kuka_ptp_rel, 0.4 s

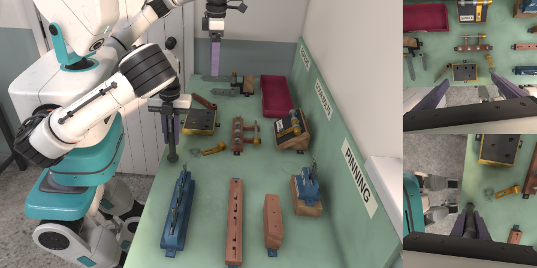R joints 127 5 -109 110 -58 67 9, 309 29 947, 0 0 -100, 99 -11 0, 23. L joints 130 40 -100 86 119 -108 47, 450 232 1133, 0 0 -100, 0 -100 0, 128. Torso joints 311. Base. Camera 401 -770 1545, 1 81 -58, 100 0 2

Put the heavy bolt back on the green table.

R: PTP_REL {A1 -0.92, A2 -0.64, A3 -1.26, A4 0.30, A5 -1.26, A6 -1.48, A7 0.52}
R: GRIP(12.1)
L: PTP_REL {A1 -0.01, A2 -0.12, A3 -0.01, A4 -0.31, A5 0.00, A6 -0.10, A7 -0.17}
SET_torso({t1 -1.0})
